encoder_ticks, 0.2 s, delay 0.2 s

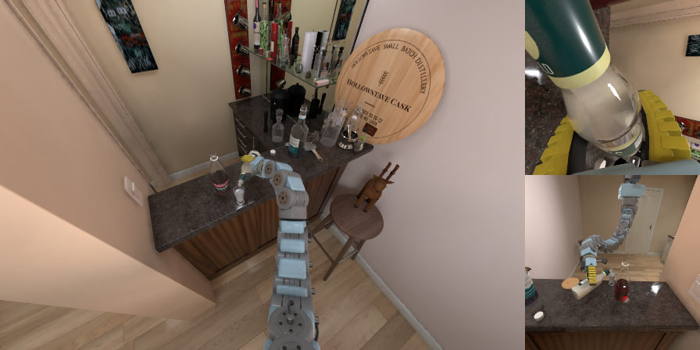R joints 27 15 6 19 47 -25 -139, 844 -265 1158, 84 18 -51, 44 31 84, 58. Torso joints 492. Base. Head -29 49. Camera 288 -38 1759, 58 -32 -75, -48 -88 0
2358,2220,2117,2264,2585,1767,466,58,492,0,0,2048,1719,2601

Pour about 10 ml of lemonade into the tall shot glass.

2358,2220,2117,2264,2586,1767,466,48,492,0,0,2048,1718,2599
